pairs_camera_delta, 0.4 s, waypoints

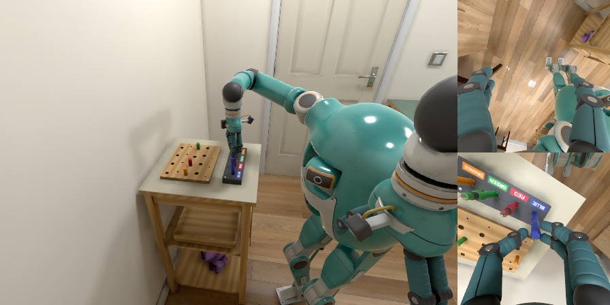R 17 -15 960, 1 84 55, 36 51 -78, 18, tips 0 -18 146, 12 17 147, -12 17 147. L 206 163 333, 1 83 56, -26 -53 80, 126, tips 0 75 145, 12 -74 147, -12 -74 147. Base. Camera 1525, -1 -83 -55

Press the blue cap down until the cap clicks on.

R: position x=-7 y=-16 z=-17 rotation rx=+0.4 ry=-0.1 rz=+0.2 grip=+1 thumb thumb_x=+0 thumb_y=-1 thumb_z=+0 index index_x=+0 index_y=+1 index_z=+0 middle middle_x=+0 middle_y=+1 middle_z=+0 | L: position x=+0 y=+0 z=+0 | base forward=+0 left=+0 turn_left=+0.0
